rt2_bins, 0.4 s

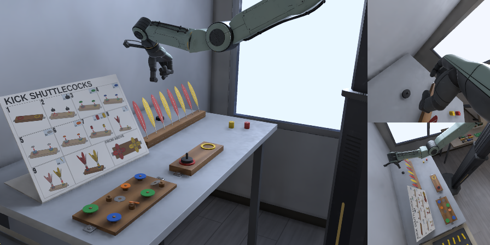R 763 217 1016, -7 -5 -100, 54 -84 0, 30, tips 22 22 129, 22 90 130, 8 52 90, -13 48 79. Base. Camera -632 946 1344, 81 -49 -31, -52 -85 1

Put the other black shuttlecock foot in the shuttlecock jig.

0 128 127 99 128 128 128 189 128 128 128 128 128 128 128 128 128 128 128 128 128 128 128
